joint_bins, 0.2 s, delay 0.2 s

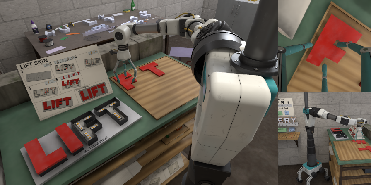R joints 44 77 -51 74 -97 81 -57, 466 -580 903, 0 0 -100, -62 -78 0, 82, tips 0 -47 199, 41 23 200, -41 23 200. Torso joints 433. Base. Camera 98 352 1549, 23 -76 -60, -96 -27 -3

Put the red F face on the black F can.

126 127 127 127 128 125 128 119 128 128 128 128 128 128 128 128 128 128 128 128 128
